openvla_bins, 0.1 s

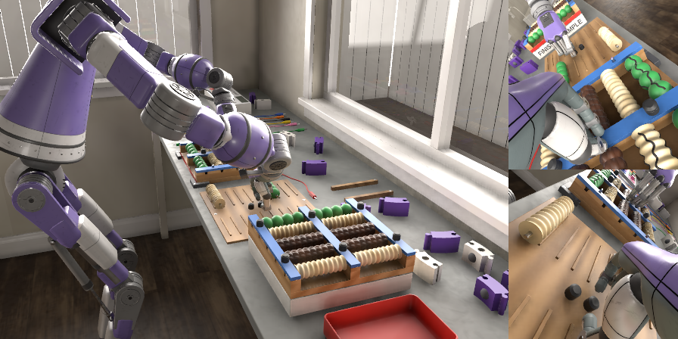R 21 95 1328, 10 89 45, -31 -40 86, 19, tips 17 23 108, 17 70 108, 6 43 70, -10 42 61. L -88 -71 1591, 2 92 38, -33 -36 87, 1, tips 17 -36 124, 21 -54 125, 5 -52 123, -12 -50 122. Base. Camera 611, -1 -92 -39

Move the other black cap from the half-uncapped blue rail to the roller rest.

125 114 127 128 128 128 48 128 130 128 128 128 128 128 128 128 128 128 128 128 128 128 128 128 128 0 128 128 128 128 128 128 128 128 128 128 128 128 128 128 128
